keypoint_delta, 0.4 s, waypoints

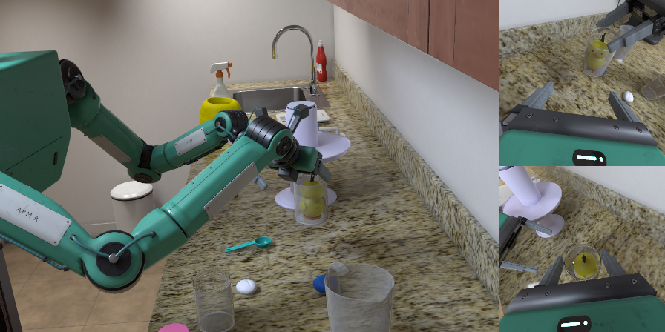R 99 464 1206, 41 64 65, 84 0 -54, 74. L 38 515 1329, 56 53 -63, -74 -1 -67, 110. Base. Camera 687, -3 34 94, 100 8 0

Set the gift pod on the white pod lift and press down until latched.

R455407508548499485510499470 L482453531510518511495518527 B500500500
